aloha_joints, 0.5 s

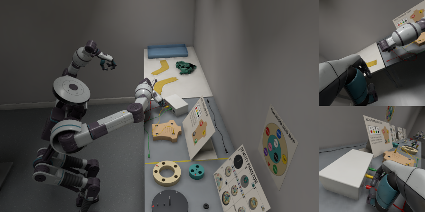R joints 130 -11 -95 64 61 -109 153, 835 245 39, 35 9 -93, 25 -97 -1, 0, tips 26 43 134, 28 69 136, 9 56 79. L joints 149 98 -59 124 101 -103 29, 429 496 334, 0 0 -100, -100 -1 0, 9, tips 24 -37 133, 26 -79 135, 8 -54 93. Torso joints 285. Base. Camera 418 -1527 1357, 17 79 -59, 97 -24 -3
[2.592, 1.704, -1.029, 2.172, 1.760, -1.792, 0.500, 0.07, 0.024, -0.037, 0.133, 0.026, -0.079, 0.135, 0.008, -0.054, 0.093, 2.271, -0.192, -1.662, 1.122, 1.064, -1.908, 2.667, 0.00, 0.026, 0.043, 0.134, 0.028, 0.069, 0.136, 0.009, 0.056, 0.079, 0.285, 0.000, 0.000, 0.000]

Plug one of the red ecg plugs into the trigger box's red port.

[2.592, 1.704, -1.029, 2.171, 1.760, -1.791, 0.501, 0.07, 0.024, -0.037, 0.133, 0.026, -0.079, 0.135, 0.008, -0.054, 0.093, 2.270, -0.197, -1.662, 1.107, 1.061, -1.902, 2.658, 0.00, 0.027, 0.053, 0.128, 0.029, 0.059, 0.131, 0.009, 0.056, 0.079, 0.285, 0.000, 0.000, 0.000]
